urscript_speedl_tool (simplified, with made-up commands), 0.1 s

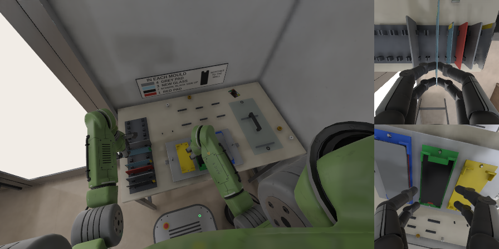R 65 758 327, 2 98 22, -89 12 -45, 74, tips 18 -45 147, 18 45 146, -18 45 147, -18 -45 147. L -288 708 294, 0 100 -1, 23 -1 -97, 0, tips 18 5 145, 18 -5 144, -18 -5 144, -18 6 144. Base. Head -15 58. Camera 824, 0 85 53, 100 0 0

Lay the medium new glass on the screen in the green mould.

right: speedl(in_tool([-0.123, 0.056, -0.086, 0.72, -0.76, -1.08]), a=5)
right: rq_move(104)
right: set_thumb([0.000, 0.000, 0.000])
right: set_index([0.000, 0.000, 0.000])
right: set_middle([0.000, 0.000, 0.000])
right: set_ring([0.000, 0.000, 0.000])
left: speedl(in_tool([0.106, -0.169, -0.096, -0.31, -0.08, 0.32]), a=5)
left: rq_move(255)
left: set_thumb([0.000, 0.000, 0.000])
left: set_index([0.000, 0.000, 0.000])
left: set_middle([0.000, 0.000, 0.000])
left: set_ring([0.000, 0.000, 0.000])
set_base([0.000, 0.000, 0.00])
set_head([0.00, 0.00])
